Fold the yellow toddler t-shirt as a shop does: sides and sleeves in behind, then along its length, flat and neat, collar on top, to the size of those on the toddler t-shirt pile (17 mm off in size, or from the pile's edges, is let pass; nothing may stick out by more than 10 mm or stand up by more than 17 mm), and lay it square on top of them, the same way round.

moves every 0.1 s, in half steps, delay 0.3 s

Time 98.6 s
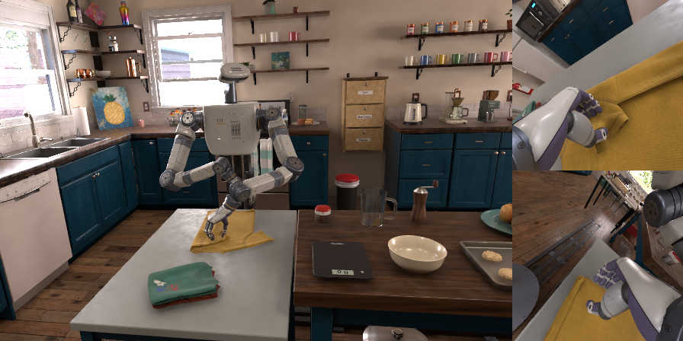C515 R483651660500600500600500495039t515520624i521574625m504574625r487575622l472577609e387628688 L455663594500600500599500516031t515476624i521430625m504430625r487429622l473427609e541608647

R508508503 L506502501t500506500
R508508501 L506502501t500507500i501494500m501493500r500496500l500496500
R508508501 L506502499
R506506501 L506500499t500506500i501494500m500494500r500496500l500496500
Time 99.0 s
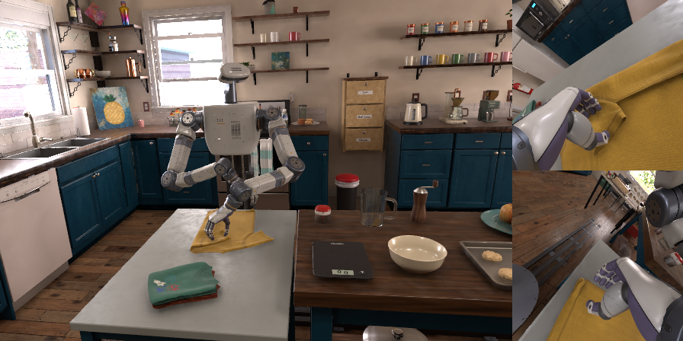C515 R485653660500600500600500495039t515520624i521574625m504574625r487575622l472577609e389629688 L456663594500600500599500516043t515482624i521424625m504424625r487425622l473423609e542608647

R506504503 L506500501i500496500
hold
R502502500 L502502500t500493500i499502500m500501500r500503500l500503500
Lt501482499i499509500m500505500
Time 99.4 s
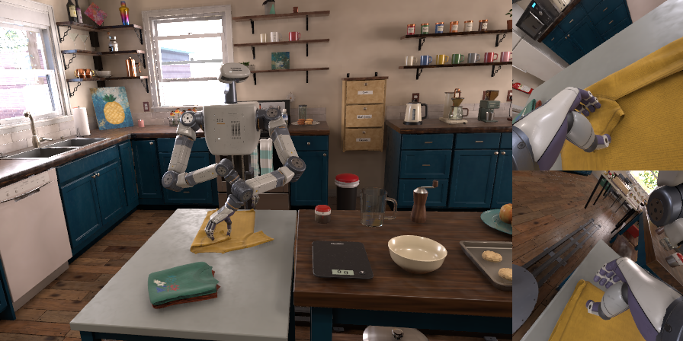C515 R487654661500600500600500495039t515520624i521574625m504574625r487575622l472577609e390629689 L457663594500600500599500516055t515488624i522418625m505418625r487421622l473419609e543608648

Lt502471495i499515499m500508499
Lt502471493i500517498m500510499r500503500l500502500
Lt501485496i500511498m500508499r500506500l500506500
L500500500t499499500i500505499m500506500r500508500l500508500
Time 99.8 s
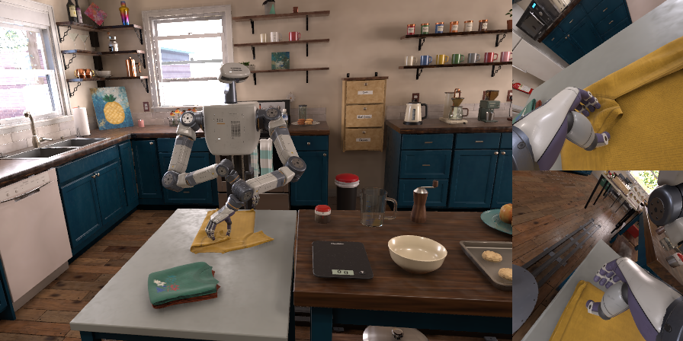C515 R487654661500600500600500495039t515520624i521574625m504574625r487575622l472577609e390630689 L457663594500600500599500516045t516480624i521421625m504419625r487422622l473420609e543608648

Lt499507504i500501501m500504501r500508500l500508500
Lt499508503i500499501r500506500l500506500
Lt499507503r500504500l500504500
Lm500502500r500504500l500504500
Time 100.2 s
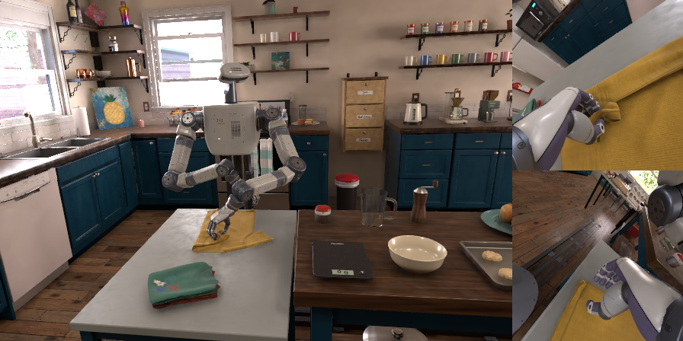C515 R487654661500600500600500495039t515520624i521574625m504574625r487575622l472577609e390630689 L458663594500600500599500516015t516461620i521434623m504428624r487429622l472427609e543608648

Lt500503501i500499501
Lt500502500
Lt500502500
Lr500501500l500501500
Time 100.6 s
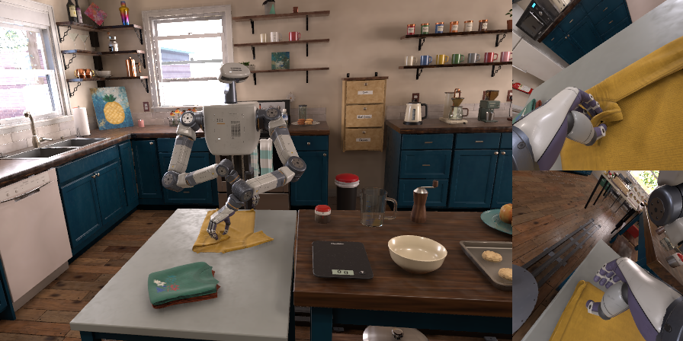C515 R487654661500600500600500495039t515520624i521574625m504574625r487575622l472577609e390630689 L457663594500600500599500516023t515469623i521433624m504430625r487435622l472433609e543608648

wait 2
L500502500
Lt500501500
L500504500
hold
L500506500
hold
R500500500
Lt500501501
hold
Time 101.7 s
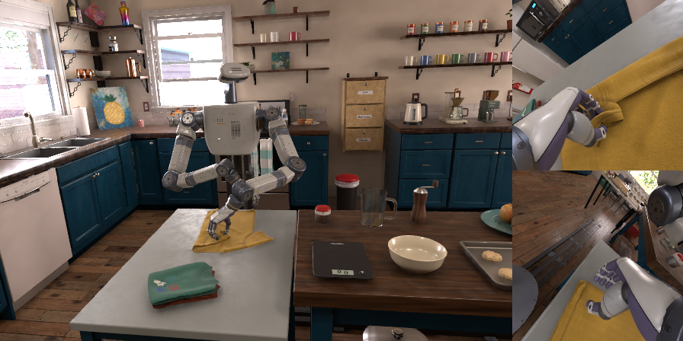C515 R487654661500600500600500495039t515520624i521574625m504574625r487575622l472577609e390630689 L457663594500600500599500516025t515472624i521434625m504431625r487437622l472435609e543608648

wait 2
Lt500501500i500497501m500499501r500498500l500499500
L498506500t500503500i500496501m500498501r500495500l500495500
Lt500514500i500485500m500488500r500485500l499484500
L496506499t500506500i500493500m500496500r500491500l500491500
L496506499t500514500i501482500m500484500r500487500l501484499
Lt500504500i501491500m500493501r500495500l501496499
L496504499t500511500i501482500m500485501r500489500l501493500
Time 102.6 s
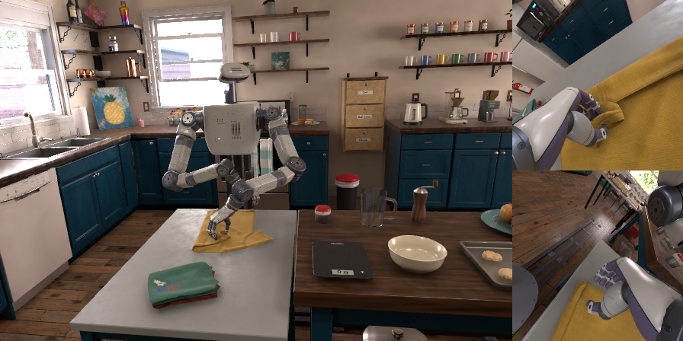C515 R487654661500600500600500495039t515520624i521574625m504574625r487575622l472577609e390630689 L457663594500600500599500516032t515477624i521431625m504429625r487431622l472428610e543608648

Lt500504500i500490500m500492501r500496500l500498500
L496506499t500507500i500487499m500488500r500493500l500494500
L496506499i500492499m500491500
hold
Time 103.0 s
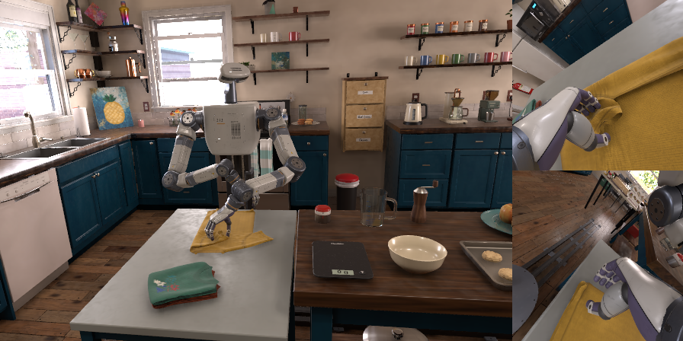C515 R487654661500600500600500495039t515520624i521574625m504574625r487575622l472577609e390630689 L457663594500600500599500516055t515487625i521417625m504417625r487419622l473417609e543608648

Lt500503500m499494501r500497500l500498499
Li500499500r500498500
Li500501501m500497501
Lt500496500i500505501m500500501r500503500l499500500
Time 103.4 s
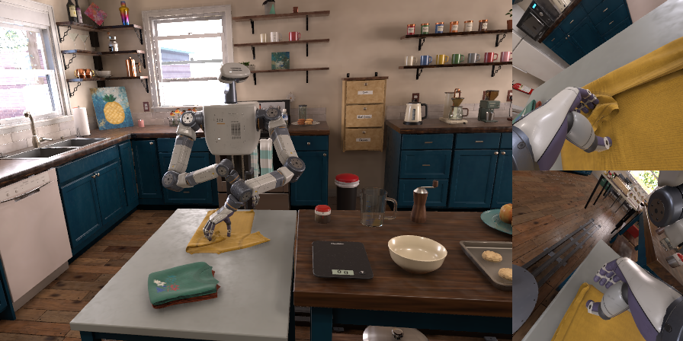C515 R487654661500600500600500495039t515520624i521574625m504574625r487575622l472577609e390630689 L456663594500600500599500516071t515493625i521405625m504408625r487412622l472411609e542608648

Lt501488500i500510501m500504500l500499500
Lt501479499i499514501m500506500
Lt501478497i499513500m500508499r500502500l500499499
Lt501488498i500510500m500508500r500505500l500504500
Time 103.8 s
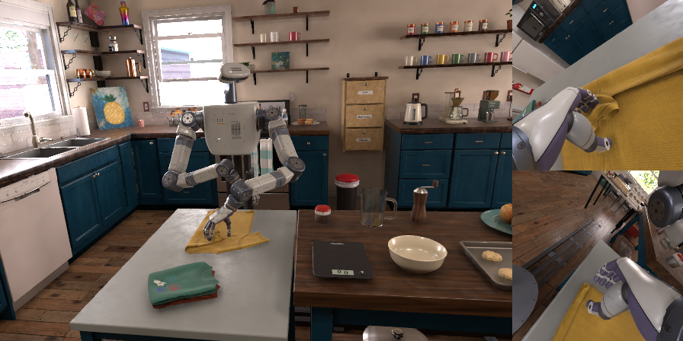C515 R487654661500600500600500495039t515520624i521574625m504574625r487575622l472577609e390630689 L456663594499600500599501516071t515493625i521407625m504407625r487412622l473413610e542608648

Lt500496499i500508499m500508500r500509500l500508500
Lt500502500i500506499m500507500r500510500l500509500
Lt499503501r500508500l500507500
Lt499503501r500505500l500505500
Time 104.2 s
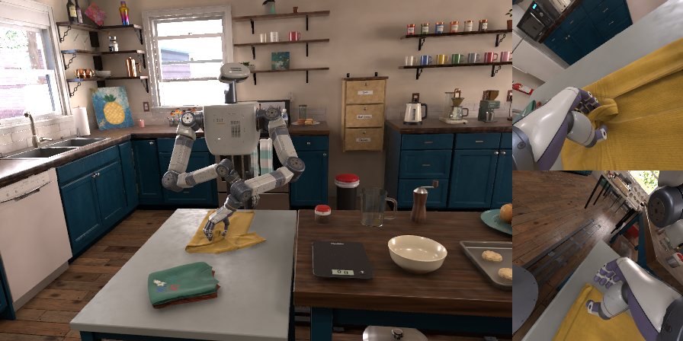C515 R487654661500600500600500495039t515520624i521574625m504574625r487575622l472577609e390630689 L456663594499600500599501516040t516472623i521419626m504416624r487416622l473415610e542608648

Lt499503501m500502501
Li500501501r500502500
Lt500502501l500501500
Lt500502500m500502500r500502500l500501500
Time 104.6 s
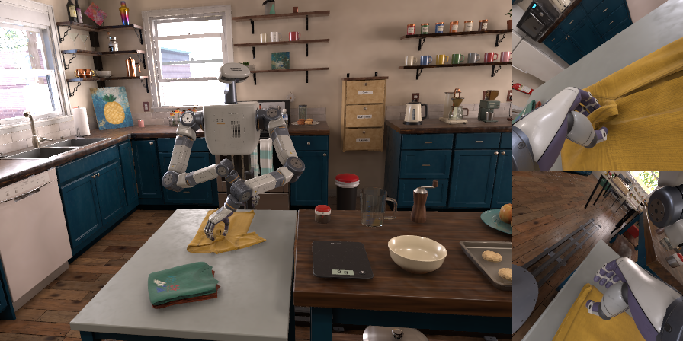C515 R487654661500600500600500495039t515520624i521574625m504574625r487575622l472577609e390630689 L456663594499600500599501516039t515476624i521423625m504421624r487426622l473425610e542608648

L502504500t500501500l500502500
R491496496 L502498500i500501500r500502500
R479490494 L504490501
R465484490 L504478499
R456482486 L502470498t500508501i500497500m500497501r500491500l500491500
R450480483 L500464500t500518501i500487500m500488501r500482500l500482499
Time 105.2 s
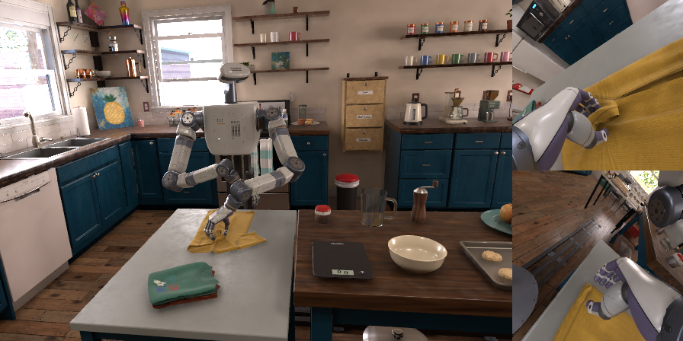C515 R487654661500600500600500495039t515520624i521574625m504574625r487575622l472577609e390629689 L456663594499600500599501516040t515478624i521424626m504422625r487428622l473426610e542608647

R448482482 L500466500t500516500m500488500r500483500
R447484480 L502470500
R447488478 L504476499t500502499i500499499m500499499r500498499l500499500
R450492473 L506484499i500501500m500501500l500501500
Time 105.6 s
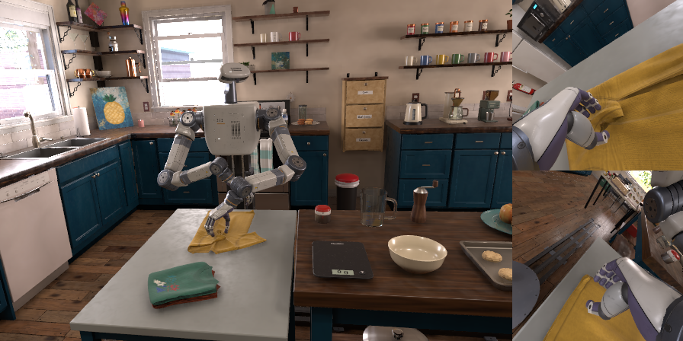C515 R479651659500600500600500495039t515520624i521574625m504574625r487575622l472577609e383627689 L456658594500600500599500516051t515485625i521420626m504419626r487421622l473417610e543606647

R451496467500500502500 L513488498t500498500i500499500m500501500r500503500l500503501
R451498459501500504500 L521492498500502498500t500493500i500502500m500502500r500502500
R448498452501500506500 L527492497501506496500t500497500i500504500m500504500r500503500l500503500
R447498446 L533492496501508496500t501490500i500505500m500503500
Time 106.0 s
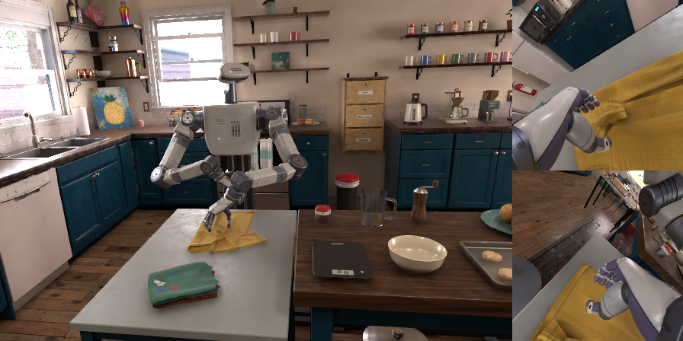C515 R469648655501600500600499495039t515520624i521574625m504574625r487575622l472577609e375623689 L457653594500600500599500516067t515494624i521412625m504412625r487411621l473409609e545605646

R444498439499500506500 L540494493501508496500t500499500m500504500r500503500l500503500
R445500435501500506500 L544494494499508496500t500493500i500504500m500502500
R443498431501500508500 L548494492499508494500t500501500m500503500r500503500l500503500e527482499
R444500429501500508500 L552494493501508494500t500495500m500501500
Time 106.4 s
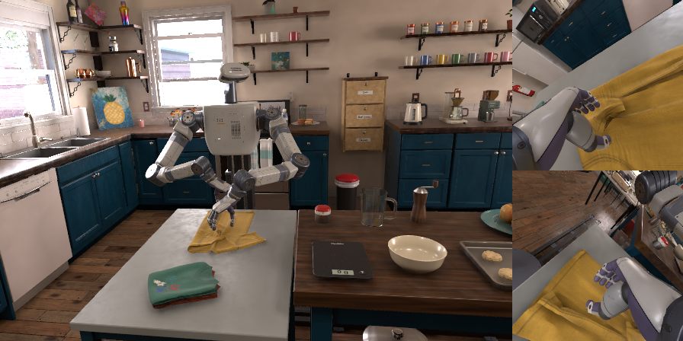C515 R459648647498600500600502495039t515520624i521574625m504574625r487575622l472577609e369619687 L461651593502600500599498513060t515490624i521415625m504415625r487414621l473413610e548603646

R444500429499500508500 L552494491501508494500t500501500r500503500l500503500
R447500431499500508500 L552496493501510494500t500496500i500503500m500501500
R449498432501500508500 L550496493501510492500t499500500m500504500r500504500l500503500
R455498437501500508500 L548496494501510492500t500493499i500504500m500502500
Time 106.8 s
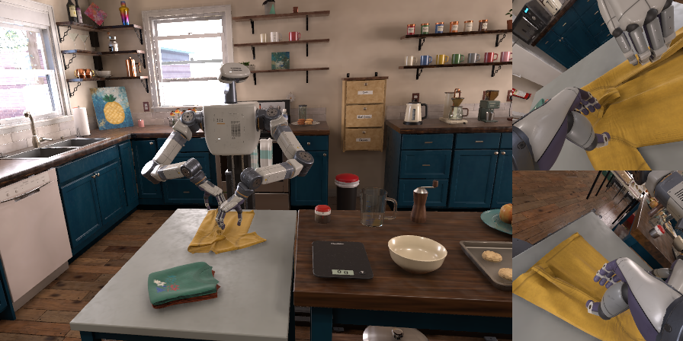C515 R446647632493600501600507495039t515520624i521574625m504574625r487575622l472577609e366614683 L471650592506600500600494507051t515485624i521419625m504418625r487418621l473417609e553600646

R458500440501500508500 L546496494501508494500t500499500m500504500r500504500l500503500
R461500446499500508500 L544498494501506496500t501495500i500503500m500501500r500502500
R466500453499500506500 L538498495501506496500t501488498i500507499m500504499r500503500l500503500
R472500462499500504500 L529498497501506496500t500498500i500502500m500501500
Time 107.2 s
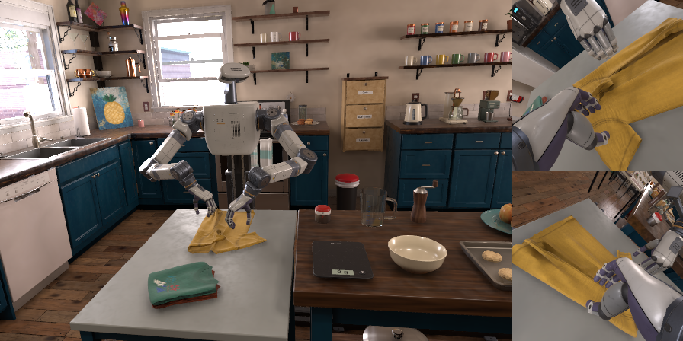C515 R437647620488599501599512495039t515520624i521574625m504574625r487575622l472577609e366609677 L480649591510600500600490501047t515483624i520422625m504420625r487421621l473420609e557598646

R477500471499500504500 L521498498t500491498i500506499m500504499
R487500483 L513500498500502498500t499508501i501498500m500502500
R495498493
Lm500500501
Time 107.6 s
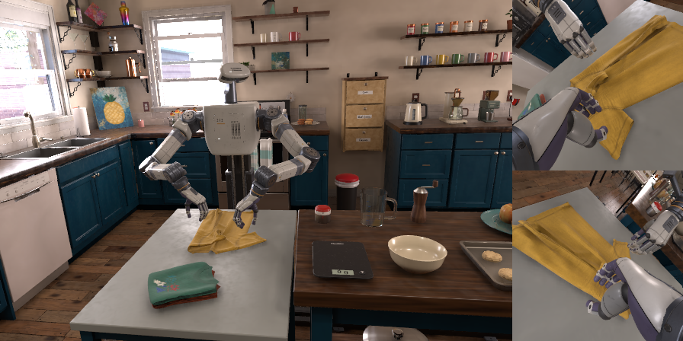C515 R429647609484599501599516495039t515520624i521574625m504574625r487575622l472577609e367606673 L489649589513599500599487496032t516473623i520428625m504424625r488425621l473423609e560597647

hold
hold
R501508494 L497506504498500498500
R504514487502500502500 L495514507499500496500
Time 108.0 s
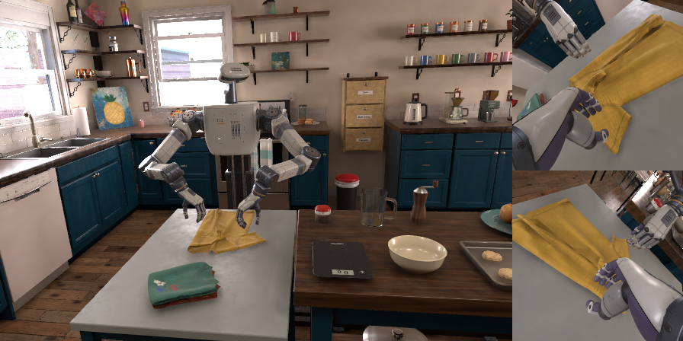C515 R427647607483598501598517495039t515520624i521574625m504574625r487575622l472577609e368605672 L491649589514599500599486495039t515480624i521426625m504426625r488425621l473423609e560596647

R508522477501500504500 L492522511499500494500
R509524471501500506500 L492526513501500492500
R509530471 L492530513499500492500
R509530471499500504500 L492530513499500492500
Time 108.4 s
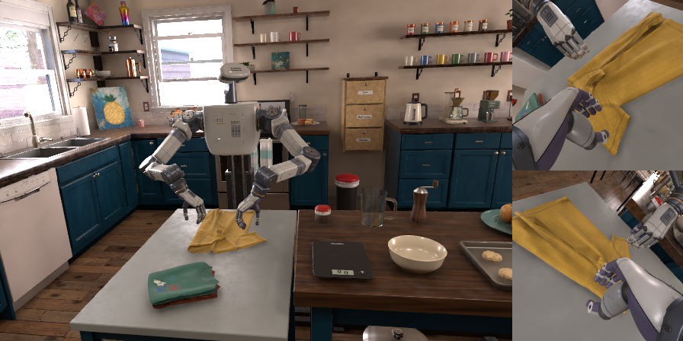C515 R427649605482598501598518495039t515520624i521574625m504574625r487575622l472577609e369605671 L490650590516599499599484495040t515481624i521426625m504425625r488425621l473423609e560597647

R508528479499500504500 L494528509499500494500
R507526485 L495524507501500496500
R501526492500500502500 L497522504
R501524496 L498520502
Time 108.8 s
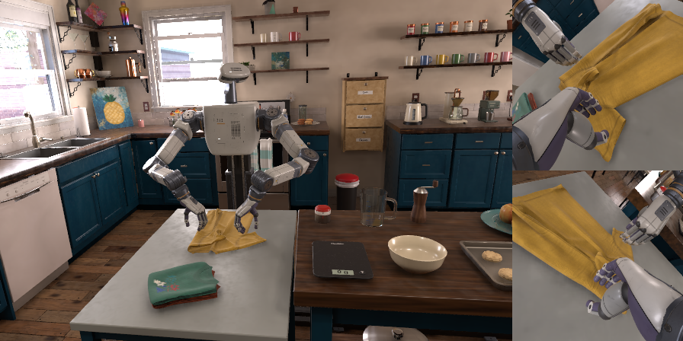C515 R429654600479598502598521495039t515520624i521574625m504574625r487575622l472577609e374605667 L489656592521598499598479495040t515481624i521426625m504425625r488425621l473423609e558598647

R500522500 L500518500
R500520500 L500516500
R500518500 L500512500
R500514500 L500510500
